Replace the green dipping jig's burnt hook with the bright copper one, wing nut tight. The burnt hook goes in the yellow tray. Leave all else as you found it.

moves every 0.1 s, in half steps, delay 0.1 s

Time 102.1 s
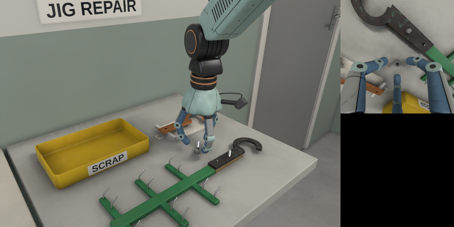C526 R516589400500600500431500427047t500468646i527516647m473515646e545479334

R533468496500506500500
R560476493500510500500
R577488491498510499500
R578498490499510497500
R570500492501510498500
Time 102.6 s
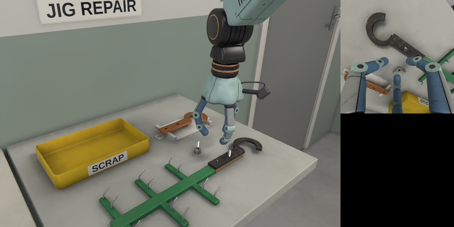C526 R531584398500600500426500433046t500469647i527516647m473515646e552474329

R558500492500508500500
R541500494500506500500
R524500498
R510500499
R503500499498502499500
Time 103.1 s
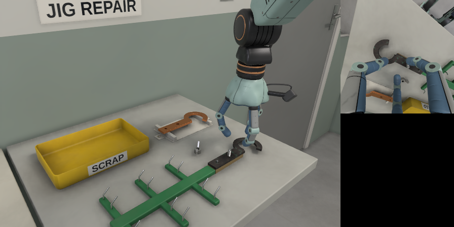C526 R541584396500600500423500436046t500469647i527516647m473515646e555472327

hold
R499500502500500500500
hold
R500500500
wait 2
R500508500
R500516500
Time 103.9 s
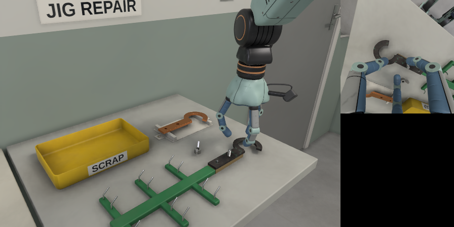C526 R541584397500600500423500437046t500469647i527516647m473515646e555472327

R500528500
R503538499
R503538499
R500532500t500506500i495497500m505497500
R498524499t500512500i490494500m510494500
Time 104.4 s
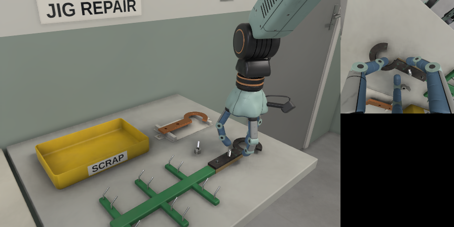C526 R541594397500600500423500437045t500470647i526515647m474515646e554475331

R500514500t500509500i493496500m508496500
Rt500504499i494497498m505497499
Rt500505497i491495496m508495496
Rt500508495i487492493m513493493
Ri488493494
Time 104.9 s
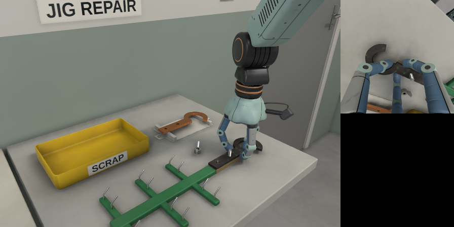C526 R541596397500600500423500437024t500481644i518509645m481509645e554476332

Rt500504498i490496495m510496495
R500496500m510496496
R500494500t500504499
R500490500
R500486500i489496495m511496495
R500482500t500505498
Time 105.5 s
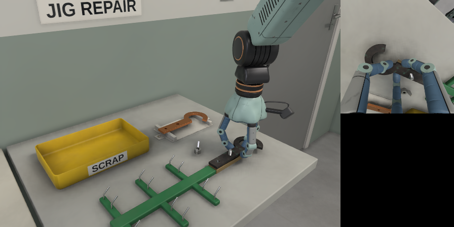C526 R541593396500600500423500437024t500481645i518509645m481509645e554475331

R500478500i488496495m512496495
R500474500
R500472500
R499462502
R496452500
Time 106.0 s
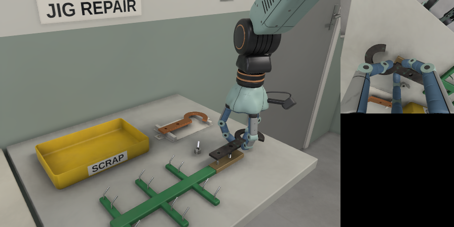C526 R541586397500600500423500437024t500481645i518509645m481509645e555473328

R472448500507500504500
R443448499515500511500
R420464498521500515500
R409486498523500516500
R402498498524500518500
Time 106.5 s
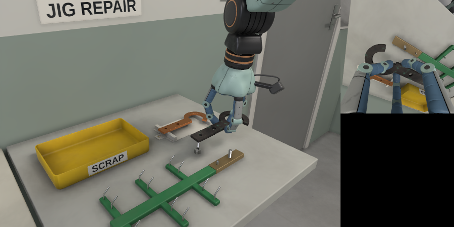C526 R522576397489598517423502437024t500481645i518509645m481509645e554468319

R403500499524500518500
R402500498524500518500
R402500498522500517500
R401500500519500515500
R401500500514498512500m512496495
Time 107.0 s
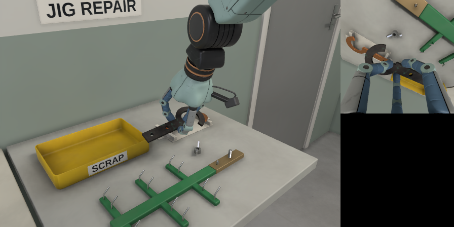C526 R495577398476590535422504437024t500482645i518509645m481510645e549469317

R400500502506498510500
R400500502497498505500
R400502502489498498500i487496494
R402504501483500493500
R406510503478500487500
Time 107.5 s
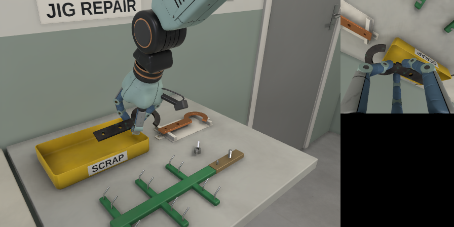C526 R468577399477593528422500437024t500482645i518509645m481510645e536477324

R412514504475500483500
R426516504477498484500
R442512504482498487500
R462508501489500491500m513496495
R477504500493500496500
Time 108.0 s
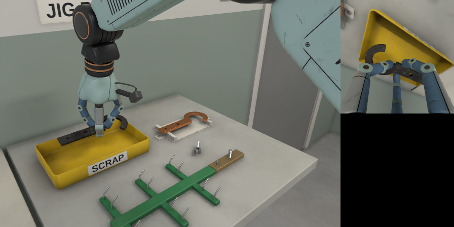C526 R452582399490599511423499437024t500482644i518510645m481510646e520495335

R490500501497500498500
Ri487497494
hold
R500498500
R500500500i487496494
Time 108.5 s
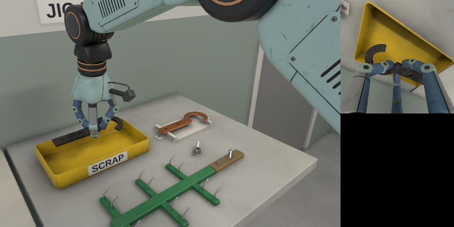C526 R451582400490599510423499437024t500482644i518510645m481510646e518497336

R500508500
R500520500m513497494
R500536500
R500546500
R500542500
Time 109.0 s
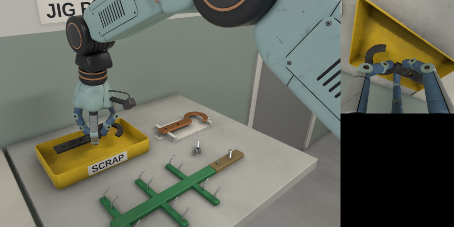C526 R451590400490599510423499437024t500482644i518510645m481510646e517499337

R502534501
R502522501
R501514498t500503499i490497496m510497496
R499506497t500501500i497499499m504499499
R500502500t500499500i501501500m499501500
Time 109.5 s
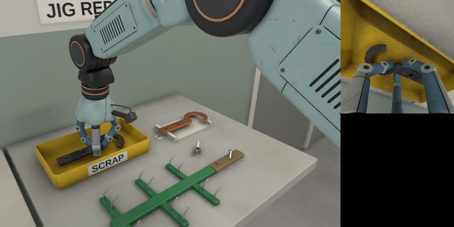C526 R451595399490599510423499437025t500482645i518510646m481510646e516501338

Rt500497500i503502500m497502500
R500498500t500496500i503502500m497502500
Rt500495500
Rt500495501i503502500m498502500
Rt500496501i503502500
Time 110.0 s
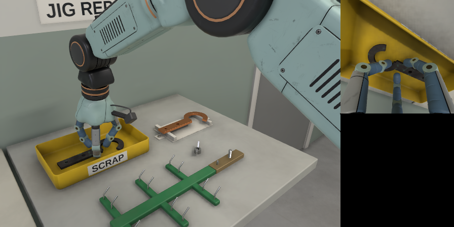C526 R451595400490599510423499437035t500476645i522513646m477513646e516501338

Rt500496502i502501501
Rm499501501
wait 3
R500494500i501501500
R500486500
R500472500
